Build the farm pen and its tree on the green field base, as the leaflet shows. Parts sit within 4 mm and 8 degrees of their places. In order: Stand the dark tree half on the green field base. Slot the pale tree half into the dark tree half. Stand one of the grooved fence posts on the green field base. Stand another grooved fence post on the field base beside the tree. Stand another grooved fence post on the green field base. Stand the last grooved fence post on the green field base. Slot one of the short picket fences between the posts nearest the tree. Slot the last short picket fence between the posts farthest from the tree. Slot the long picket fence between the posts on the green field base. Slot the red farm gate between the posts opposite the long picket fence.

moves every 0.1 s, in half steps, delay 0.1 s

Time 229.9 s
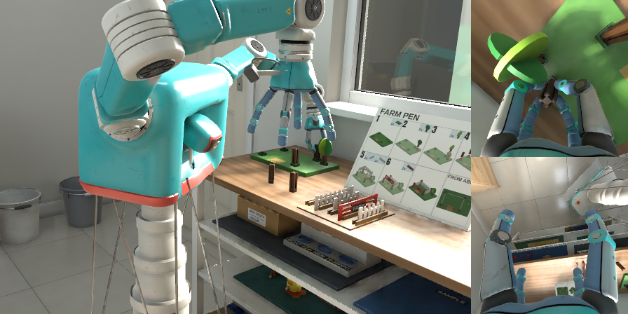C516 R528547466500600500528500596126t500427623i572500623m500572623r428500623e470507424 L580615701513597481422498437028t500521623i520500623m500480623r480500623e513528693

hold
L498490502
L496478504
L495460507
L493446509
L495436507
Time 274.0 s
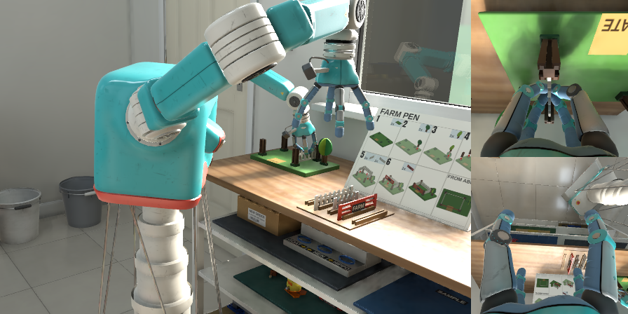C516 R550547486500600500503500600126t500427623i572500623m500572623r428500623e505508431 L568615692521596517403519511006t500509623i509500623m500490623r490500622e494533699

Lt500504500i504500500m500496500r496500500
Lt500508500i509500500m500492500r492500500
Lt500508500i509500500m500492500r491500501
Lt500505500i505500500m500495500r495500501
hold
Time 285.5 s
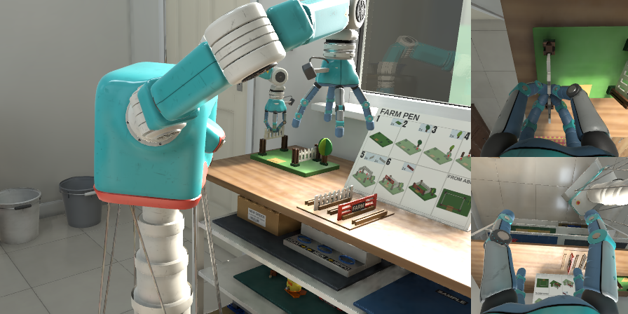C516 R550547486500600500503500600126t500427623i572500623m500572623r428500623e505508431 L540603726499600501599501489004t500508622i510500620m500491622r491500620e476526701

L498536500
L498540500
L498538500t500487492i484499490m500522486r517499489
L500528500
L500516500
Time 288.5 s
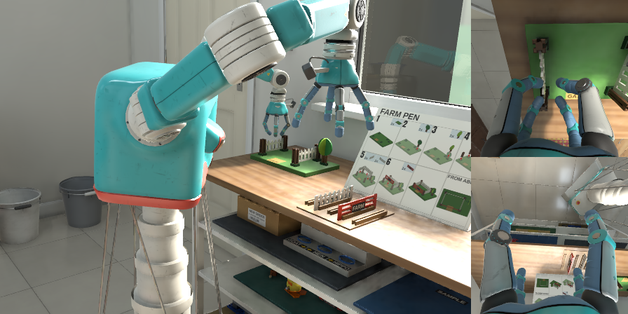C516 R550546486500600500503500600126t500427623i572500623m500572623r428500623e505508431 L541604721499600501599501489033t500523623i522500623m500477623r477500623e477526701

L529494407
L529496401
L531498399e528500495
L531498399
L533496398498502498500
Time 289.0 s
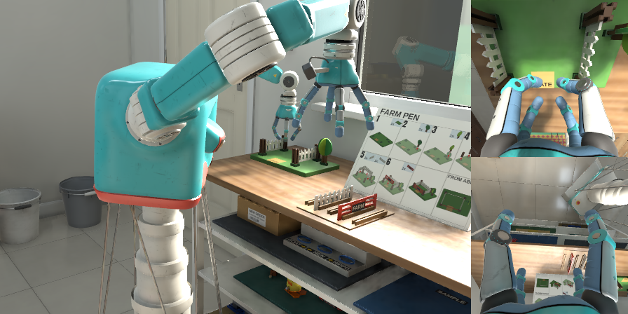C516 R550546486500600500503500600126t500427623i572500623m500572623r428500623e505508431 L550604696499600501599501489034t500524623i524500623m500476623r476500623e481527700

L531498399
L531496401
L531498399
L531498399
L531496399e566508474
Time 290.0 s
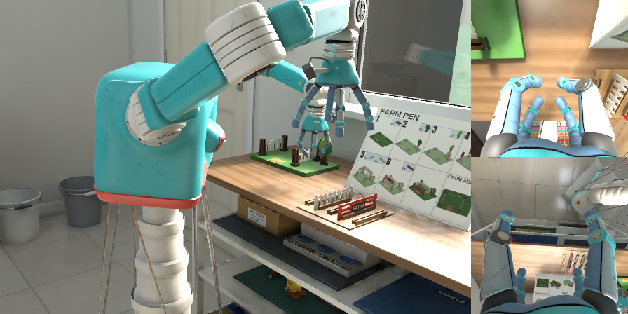C516 R551547486500600500503500600126t500427623i572500623m500572623r428500623e505508431 L568604641500600501599500488034t500524623i524500623m500476623r476500623e514532688

L531498399
L531496399498500500500
L531496399e559508428
L529498401e555506422
L527504407e549506423
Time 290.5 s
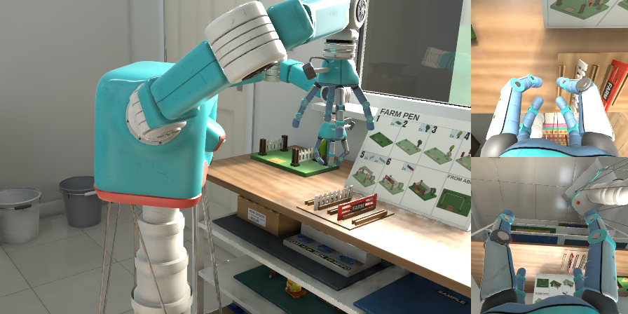C516 R551546486501600500503500600126t500427623i572500623m500572623r428500623e505507431 L578603611499600500599501488034t500524623i524500623m500476623r476500623e535535666

L523512422
L519524442
L509536467
L503534486
L500522496
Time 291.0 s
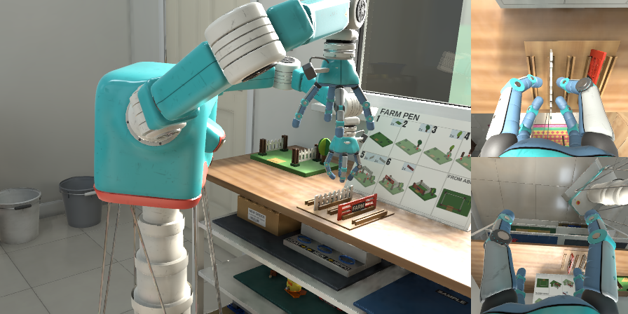C516 R551547486500600500503500600126t500427623i572500623m500572623r428500623e505508431 L583610598499600500599501488034t500524623i524500623m500476623r476500623e541539654

L498510498
hold
hold
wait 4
L500504500
L502516500502502502500t500495500i496500500m500503500r504500500
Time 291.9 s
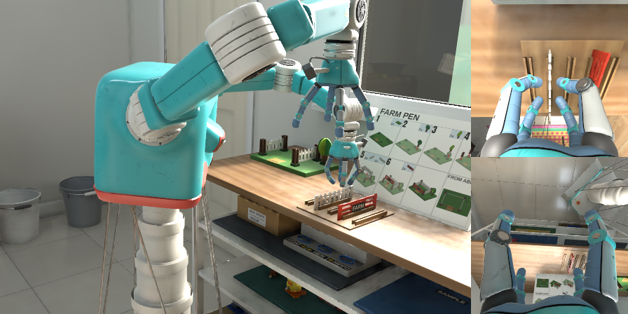C516 R551547486500600500503500600126t500427623i572500623m500572623r428500623e505508431 L583613597500600500599500488034t500524623i524500623m500476623r476500623e542541654

L502528500i495500500m500504500r505500500
L500532500m500504500
L498526500t500497499i496500499m500503499r504500499
L498516500t500499500i499500500m500502500r501500500
L498508500
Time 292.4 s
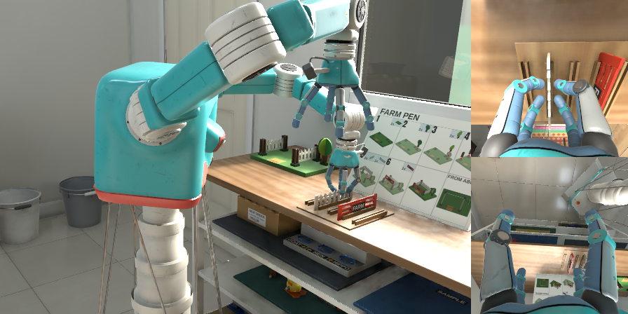C516 R551547486500600500503500600126t500427623i572500623m500572623r428500623e505508431 L583620597499600501599501488026t500519623i519500623m500480623r481500623e542545652

Lt500501500
hold
Lt500495500i496500500m500503500r504500500
Lt500495500i495500500m500504500r505500500
Lt500495500i495500500m500504500r505500500
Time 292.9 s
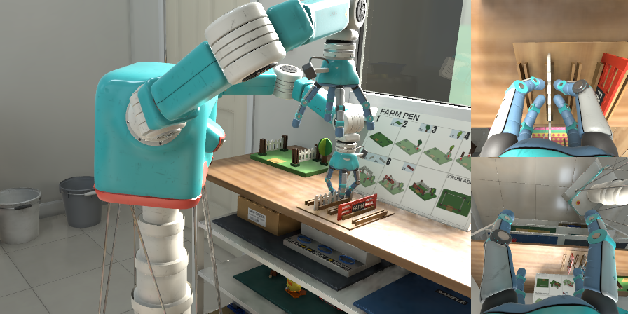C516 R551547486500600500503500600126t500427623i572500623m500572623r428500623e505508431 L583621597499600501599501488021t500517623i518500623m500482623r482500623e542546652

Lt500495500i494500500m500505500r505500500
Lt500495500i494500500m500505500r505500500
Lt500495500i494500500m500505500r505500500
Lt500495500i494500500m500505500r506500500
Lt500500499i499500499m500505500r506500500
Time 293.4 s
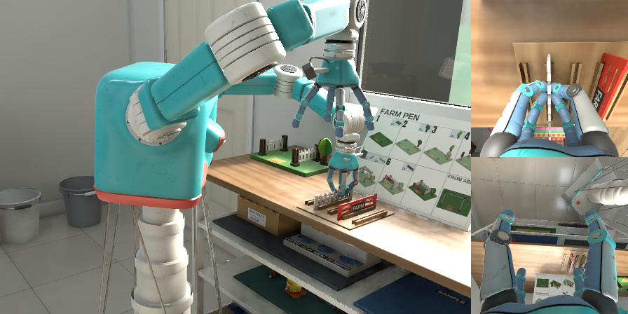C516 R551547486500600500503500600126t500427623i572500623m500572623r428500623e505508431 L583621597499600501599501488009t500510624i511500624m500488623r489500624e542546652

Lt500496497i493500496m500505497r506500497
Lt500489493i483500489m500514491r514500490
Lt500483490i475500484m500521485r522500484
Lt500483490i475500483m500522485r523500483
hold
Lr522500485
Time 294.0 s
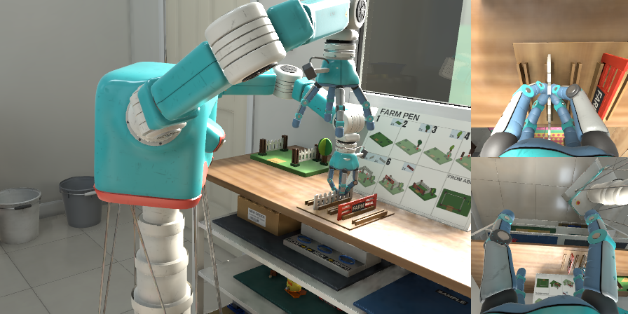C516 R551547486500600500503500600126t500427623i572500623m500572623r428500623e505508431 L583621597499600501599501488004t500508622i509500623m500491622r492500622e542546652

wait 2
L498484500
L498468500
L500448502
L500432502
L498422500
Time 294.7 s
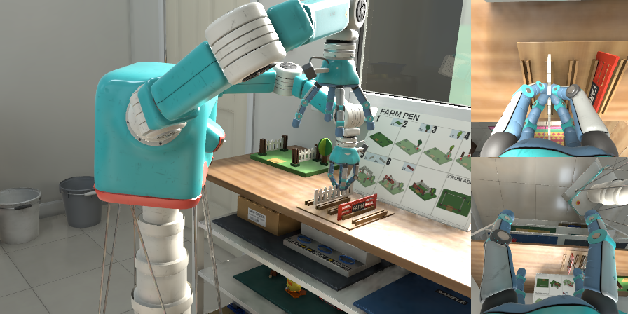C516 R551547486500600500503500600126t500427623i572500623m500572623r428500623e505508431 L583613597499600501599501488004t500508622i509500623m500491622r492500622e542541653

L498420500
L498418504502502500500
L497418510502504500500
L495430531500510500500
L493446553500520500500
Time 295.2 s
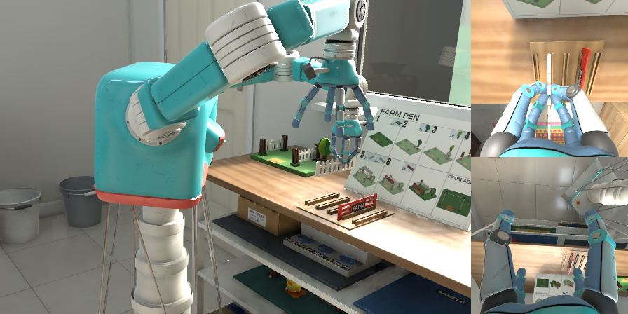C516 R551547486500600500503500600126t500427623i572500623m500572623r428500623e505508431 L583592599499600502599501485004t500508622i509500623m500491622r492500622e539531656

L491470577500530500500
L491486591498534500500
L489496597498536500500
L487498600500538500500
L487498600502540500500
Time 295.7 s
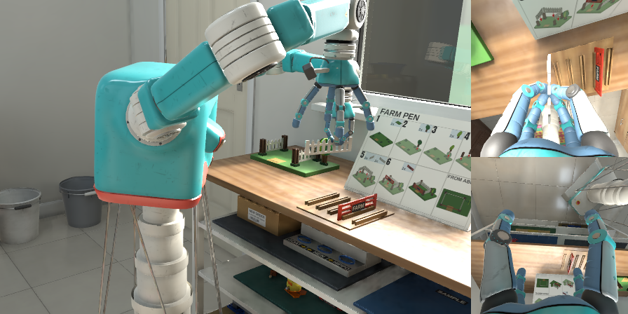C516 R551547486500600500503500600126t500427623i572500623m500572623r428500623e505508431 L581587622499600500590501457004t500508622i509500623m500491622r492500622e528530674

L489496597500538500500e451494553
L489496597500538500500
L489498597500538500500
L489500599500538500500
L489498599500540500500
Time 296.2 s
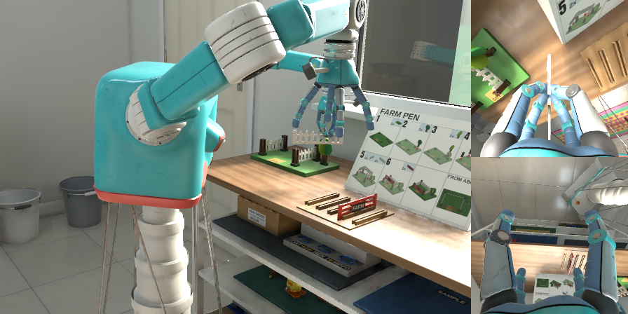C516 R551547486500600500503500600126t500427623i572500623m500572623r428500623e505508431 L578587646499600501572501431004t500508622i509500623m500491622r492500622e518529684

L489496599500540498500
L489496599500538498500
L489498599502538500500
L489498599502540500500
L489498599500540500500
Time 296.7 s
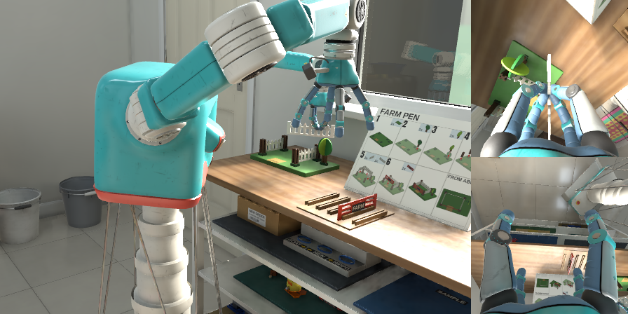C516 R550547486500600500503500600126t500427623i572500623m500572623r428500623e505508431 L575587673500600500543500410004t500508622i509500623m500491622r492500622e506529693

L489496597500538500500
L489498597500538500500
L489500597500538498500
L490508589502536498500e492500503
L491520577502532500500i477501484m501521486r522501484
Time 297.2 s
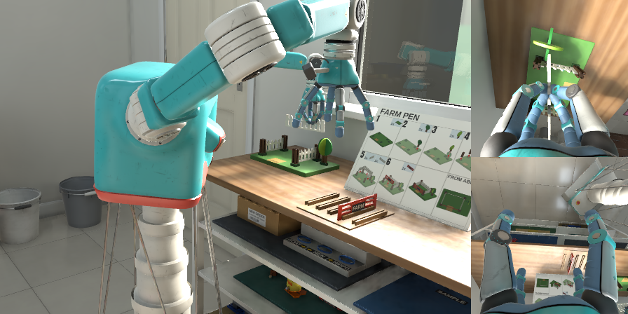C516 R551547486500600500503500600126t500427623i572500623m500572623r428500623e505508431 L572588702501600499505499400004t500508622i509500623m500491622r492500622e499530696

L493534555500522500500i477501484m501521486r522501484
L495548533500514500500i477501484m501521486r522501484
L497540514i477501484m501521486r522501484
L498524504i477501484m501521486r522501484
L500510500i477501484m501521486r522501484
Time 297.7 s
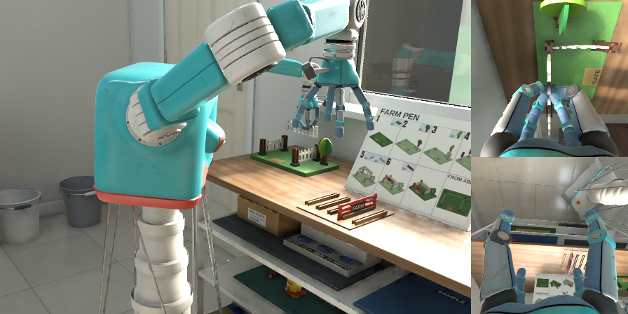C516 R551546486500600500503500600126t500427623i572500623m500572623r428500623e505508431 L571598713501600500490500400004t500508622i509500623m500491622r492500622e501534696

Li477501484m502521486r522501484
Li477501484m502521486r522501484
Li477501484m502521486r522501484
Li477501484m502521486r522501484
Li477501484m502521486r522501484
Li477501484m502521486r522501484
Li477501484m502521486r522501484
Li477501484m502521486r522501484
Li477502484m502521486r522501484
L498498500t501485490i477502484m502521486r522502484
L496504500t501485490i477502484m502521486r522502484
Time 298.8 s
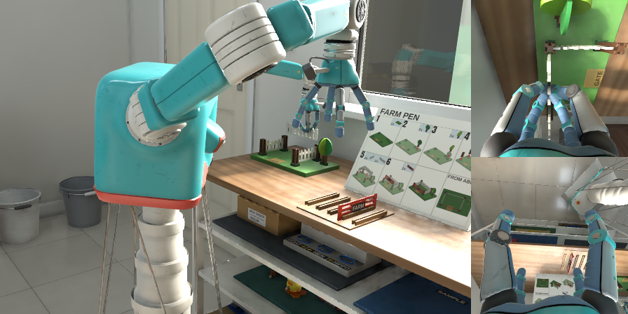C516 R551547486500600500503500600126t500427623i572500623m500572623r428500623e505508431 L571599713501600500490500400004t500508622i509500623m500491622r492500622e501534696

L496512498t501485490i477502484m502521486r522502484
L498514498t501485490i477502484m502521486r522502484
L498514500t501485490i477502484m502521486r522502484
L498514500t501485490i477502484m502521486r522502484
L498518500t501485490i477502484m502521486r522502484
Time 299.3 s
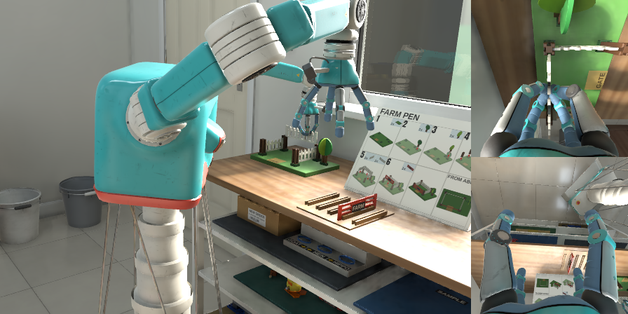C516 R551547486500600500503500600126t500427623i572500623m500572623r428500623e505508431 L570603713501600500490500400004t500508622i509500623m500491622r492500622e501535696

L498526500t501485490i477502484m502521486r522502484
L498536500t501485490i477502484m502521486r522502484
L498540500t501485490i477502484m502521486r522502484
L500538500t501485490i477502484m502521486r522502484
L498528500t501485490i477502484m502521486r522502484
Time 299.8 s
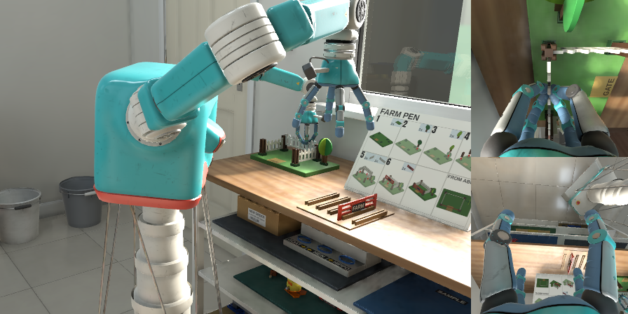C516 R551547486500600500503500600126t500427623i572500623m500572623r428500623e505508431 L570612713501600500490500400004t500508622i509500623m500491622r492500622e502539696

L498518500t501485490i477502484m502521486r522502484
L498508500t501485490i477502484m502521486r522502484
Lt501485490i477502484m502521486r522502484
L498500500i477502485m502521486r522502485
Lt501485491i477502485m502521486r522502485
Lt501485491i477502485m502521486r522502485
Lt501485491i477502485m502521486r522502485
Lt501485490i477502484m503521486r522502484
Lt501485490i477502484m503521486r522502484
Lt501488493i482502489m502516490r517502489
Lt500496498i493501497m501506497r506501497
Lt500501500i501500500m500499500r499500500
Lt500502500i502500500m500498500r498500500
Lt500503500i503500500m500497500r497500500
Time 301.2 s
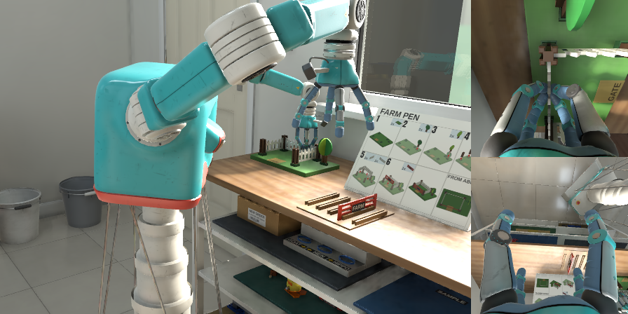C516 R550547486500600500503500600126t500427623i572500623m500572623r428500623e505508431 L570615713501600500490500400007t500509623i511500624m500489623r490500623e503541696

Lt500504500i504500500m500496500r496500500
Lt500509500i508500499m500491500r491500500
Lt500508500i508500499m500491500r491500500
Lt500505500i505500500m500496501r494500500
hold
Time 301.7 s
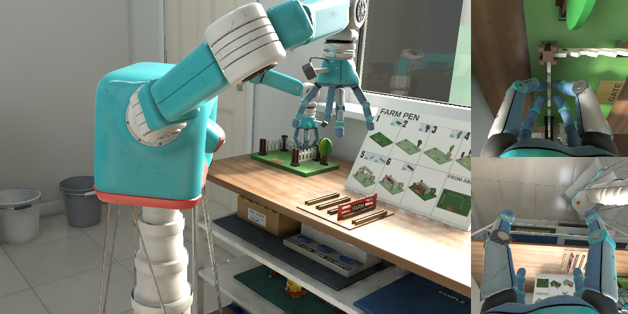C516 R551547486500600500503500600126t500427623i572500623m500572623r428500623e505508431 L570616713501600500490500400025t500519623i519500622m500481622r481500623e503541696

L498494500r500500501
L498486500
L498472500
L500448498
L499430494
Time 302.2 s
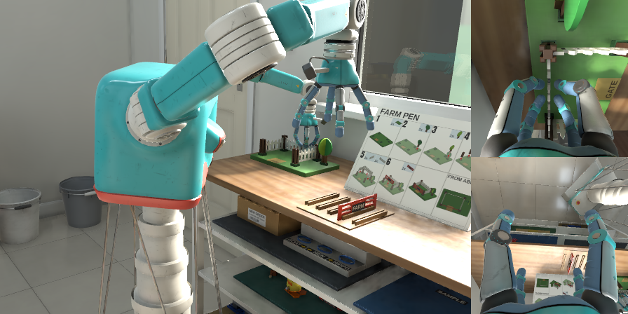C516 R551547486500600500503500600126t500427623i572500623m500572623r428500623e505508431 L570612713501600500490500400024t500519623i519500623m500481623r481500624e502540696

L502430476
L504442453t500504500i504500500m500495500r496500500
L508464431t500505500r495500500
L512482411498502500500i504500500
L514492398
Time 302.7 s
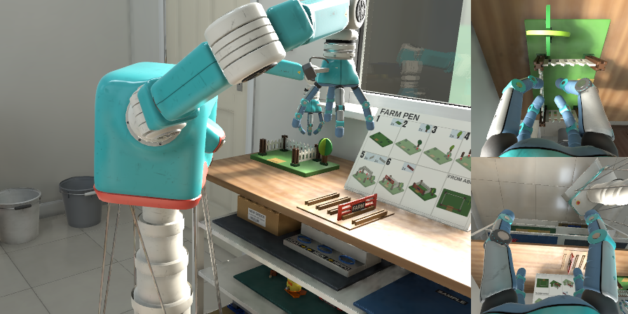C516 R550547486500600500503500600126t500427623i572500623m500572623r428500623e505508431 L572598698501600500490500401033t500523623i522500623m500477623r478500624e500533696

L514496394e521492488
L512496394
L512496394
L512498394
L514498394
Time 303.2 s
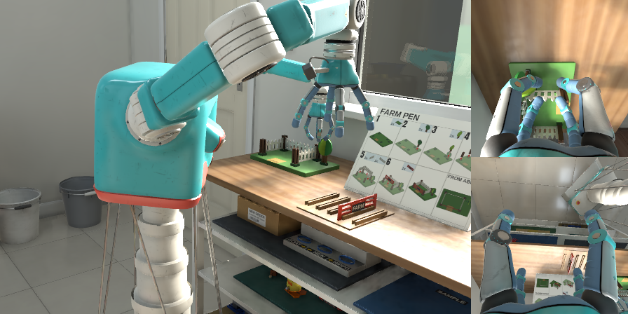C516 R550547486500600500503500600126t500427623i572500623m500572623r428500623e505508431 L576598672501600500490500401034t500524623i524500623m500477623r476500624e506533693

L514498394
L514496394
L512496396500502500500
L512496396e554502453
L512496394e555500447
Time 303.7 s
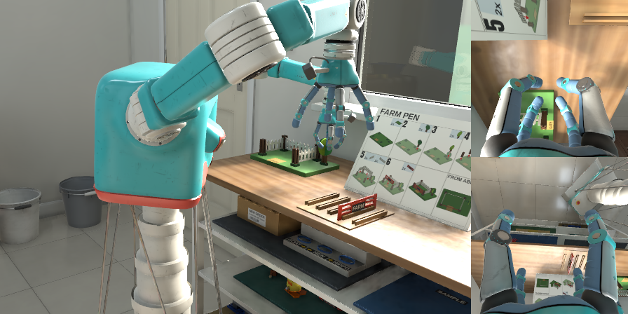C516 R551547486500600500503500600126t500427623i572500623m500572623r428500623e505508431 L581598644500600500489500401034t500524623i524500623m500477623r476500624e519535684

L512498396e553502443
L514498394
L512498396
L514494394
L512496396
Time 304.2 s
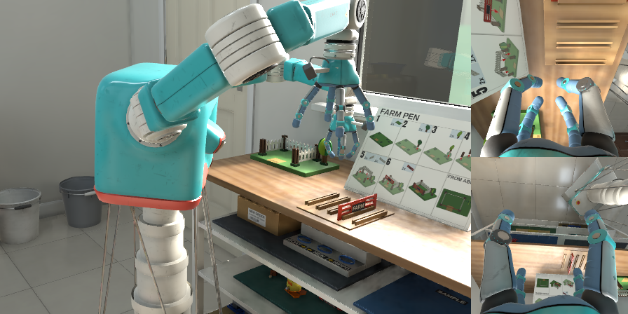C516 R551546486500600500503500600126t500427623i572500623m500572623r428500623e505508431 L585598612500600500489500401034t500524623i524500623m500477623r476500624e536536664

L512496394
L512498396
L512500398
L513504402500502500500
L510520419
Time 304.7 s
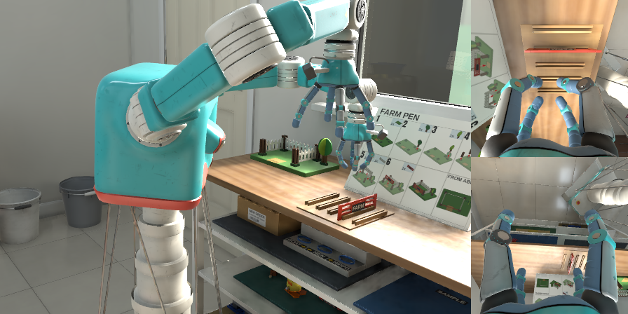C516 R551547486500600500503500600126t500427623i572500623m500572623r428500623e505508431 L589598587500600500489500401034t500524623i524500623m500477623r476500624e544538646

L506540439
L503554468
L501554486
L498540496
L498524500
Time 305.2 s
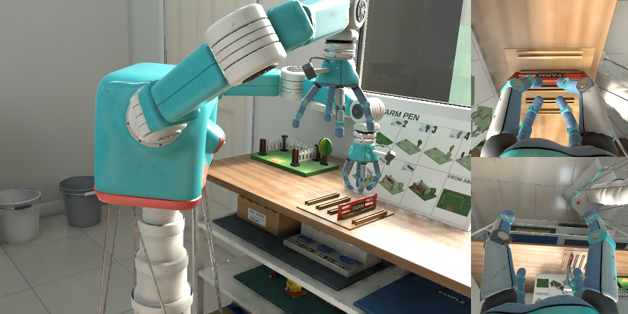C516 R551547486500600500503500600126t500427623i572500623m500572623r428500623e505508431 L591611575500600500488500401034t500524623i524500623m500477623r476500624e547546631

L498508500
hold
L498498500
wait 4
L498506500500500502500
L498518498502498504500t500496500i496500500m500505500r505500499
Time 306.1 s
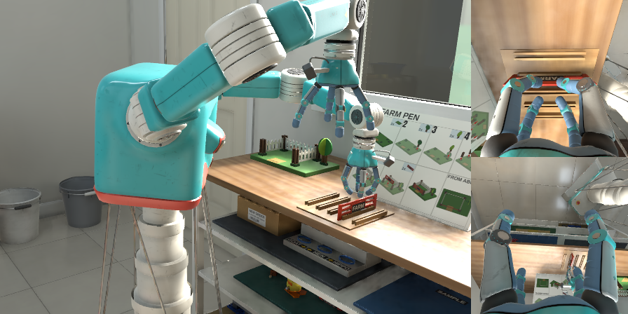C516 R551547486500600500503500600126t500427623i572500623m500572623r428500623e505508431 L591613575500600500488500401034t500524623i524500623m500477623r476500624e547547631

L498532498i495500500
L498536498t500495500
L498530500t500496498i493500497m500507497r507500497
L498520500t500499500i499500500m500501500r501500500
L500508500
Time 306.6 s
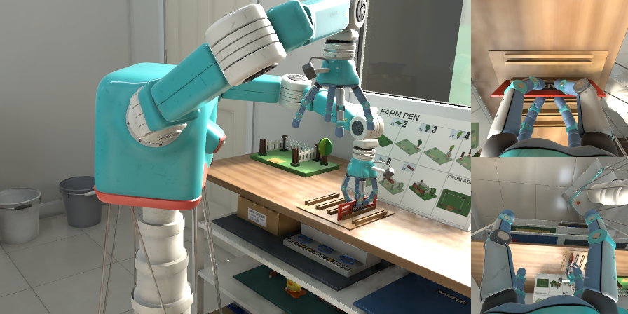C516 R551547486500600500503500600126t500427623i572500623m500572623r428500623e505508431 L591621575498600501489501401022t500518622i517500622m500483622r483500622e547552629

hold
hold
Lt500497500i496500500m500504500r503500500
Lt500496500i495500500m500505500r504500500
Lt500496500i495500500m500505500
Lt500496500i495500500m500506500r504500500
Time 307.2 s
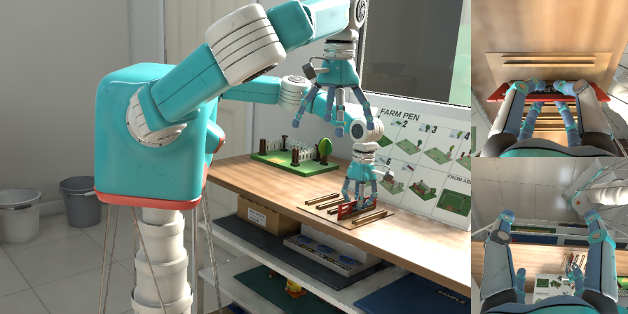C516 R551547486500600500503500600126t500427623i572500623m500572623r428500623e505508431 L591622575499600501489501401020t500517623i516500623m500484623r483500623e547552629

Lt500496500i495500500m500506500r504500500
Lt500496500i495500500m500506500r504500500
Lt500496500i494500499m500506499r505500500
Lt500495500i500500499m500501499r505500500
Lt500501500i500500499r505500500
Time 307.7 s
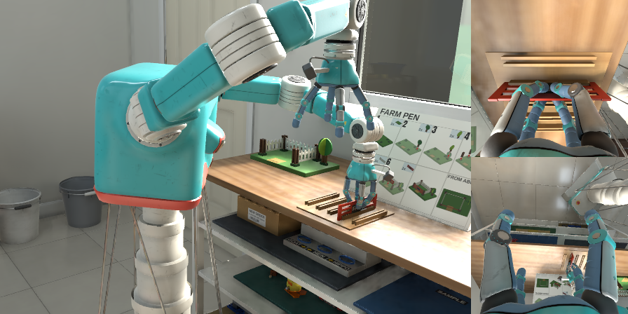C516 R551547486500600500503500600126t500427623i572500623m500572623r428500623e505508431 L591622575499600501489501401007t500511623i511500624m500490624r489500624e547552629

Lt500497498i492500496m500508496r505500497
L498498500t500491494i482500491m500518490r513500491
Lt500484490i475500484m500525484r521500485
Lt500484490i475500483m500525483r522500484
Li476500484r521500486
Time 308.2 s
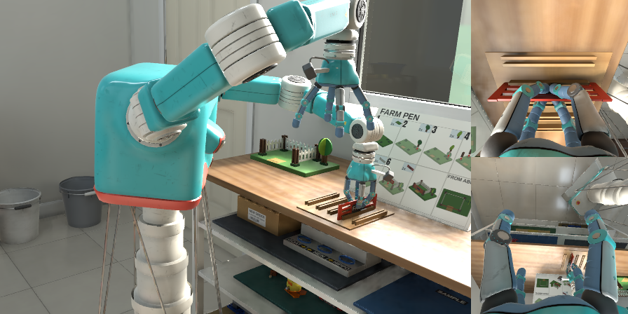C516 R551547486500600500503500600126t500427623i572500623m500572623r428500623e505508431 L591622575499600501489501401003t500509622i509500623m500492623r492500622e547552629

Lt500486491
Li477500484
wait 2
L498486500
L498470500
L500450500
L498434502
L495424509502496502500
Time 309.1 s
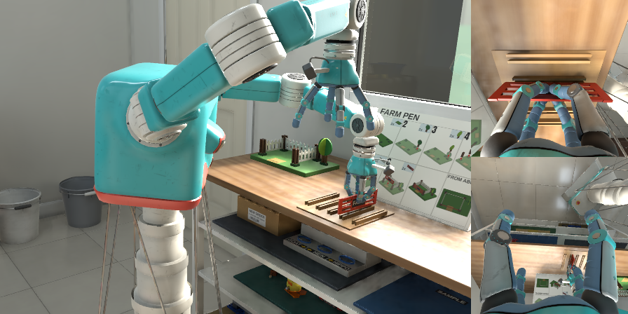C516 R551547486500600500503500600126t500427623i572500623m500572623r428500623e505508431 L591617575499600501489501401003t500509622i509500623m500492623r492500622e547549630

L490426521502492500500
L482442542500484500500
L474460567500476500500
L468478585500470500500
L463492594500466500500e469480599
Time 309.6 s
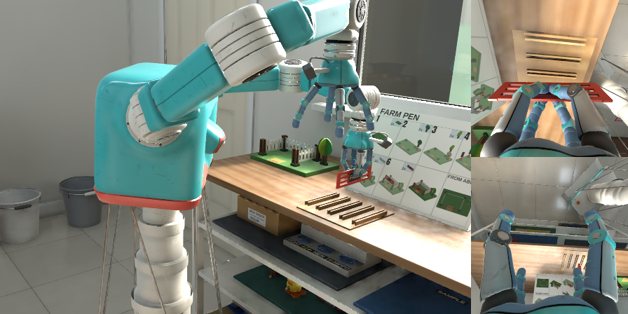C516 R551547486500600500503500600126t500427623i572500623m500572623r428500623e505508431 L587601584499600502500502400003t500509622i509500623m500492623r492500622e545540641

L461498598500464500500m501524484
L459498598500464500500
L461498598502466500500
L463496598502464500500m501524484
L461496598500464500500m501524484
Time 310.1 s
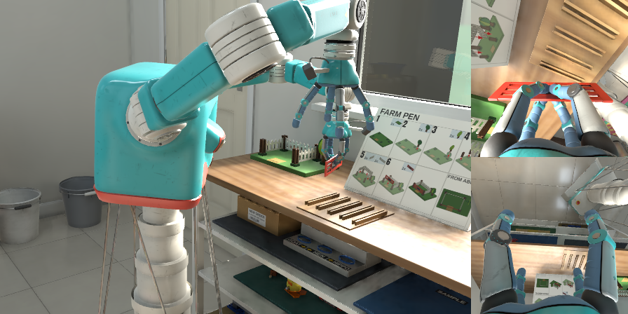C516 R551547486500600500503500600126t500427623i572500623m500572623r428500623e505508431 L576600613499600502536502407003t500509622i509500623m500492623r492500622e532535671

L461496596500466500500m501524484
L463496596500466500500m501524484
L463496598502464500500i476499484m502524484
L461496598502464500500i476499484m502524484e425478555
L461496598500464498500i476499484m502524484
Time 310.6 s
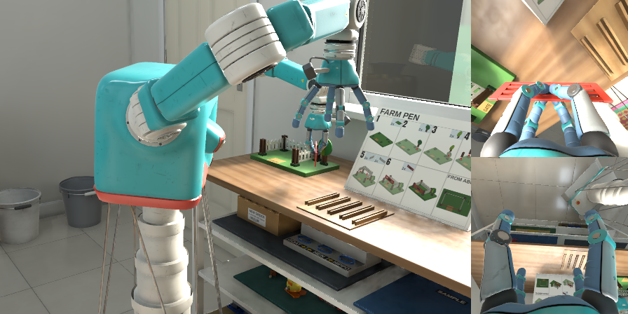C516 R551547486500600500503500600126t500427623i572500623m500572623r428500623e505508431 L566600640499600502565502424003t500509622i509500623m500492623r492500622e513531689

L463496598500464498500i476499484m502524483r521499486
L461498598502466500500m502524483r521499486
L463498598502466500500m502524483r521499486
L463498598500464500500i476499483m502524483r520499485
L461496598500464500500i476499483m502524483r520499485
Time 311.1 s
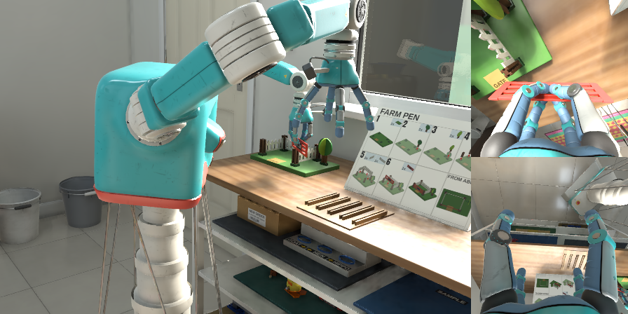C516 R551547486500600500503500600126t500427623i572500623m500572623r428500623e505508431 L556600664500600502584501446003t500509622i508500623m500492623r492500622e495528697

L463496598500464498500i476499483m502524483r520499485
L465498594500466498500t501486492i476499483m502524483r520499486
L464498590502468500500t501486492i476499483m502524483r520499486
L469496577502472500500t501486492i476499483m502524483r520499486
L476496563500478500500t501486491i476499483m502524483r520499486
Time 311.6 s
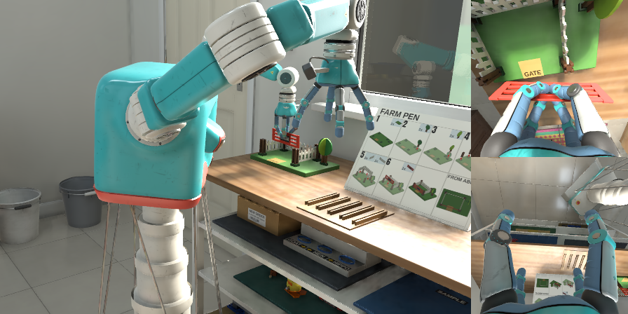C516 R550547486500600500503500600126t500427623i572500623m500572623r428500623e505508431 L545600692500600502598501480003t500509622i508500623m500492623r492500622e476524700

L484498542500486500500t501486491i476499483m502524483r520499486
L490498523500492500500t501486491i476499483m502524483r520499486
L495496511t501486491i476499483m502524483r520499486
Lt501486491i476499483m502524483r520499486
Lt501486491i476499483m502524483r520499486
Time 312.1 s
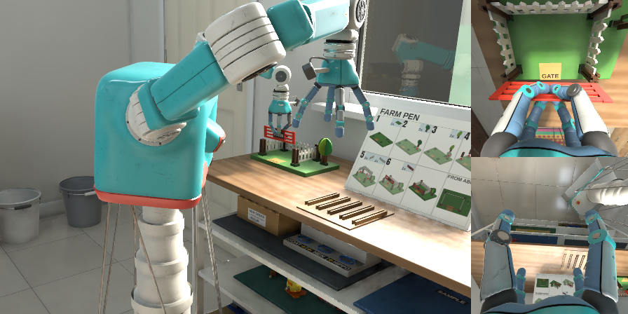C516 R550547486500600500503500600126t500427623i572500623m500572623r428500623e505508431 L542599700500600502599500489003t500509622i508500623m500492623r492500622e473523701

L500498500t501486491i476499483m502524483r520499486
Lt501486491i476499483m502524483r520499486
Lt501486491i476499483m503524483r520499486
Lt501486491i476499483m503524483r520499486
L498498500500498498500t501486491i476499483m503524483r520499486
Lt501486491i476499483m503524483r520499486
L498498500500500500500t501486491i476499483m503524483r520499486
Lt501486491i476499483m503524483r520499486
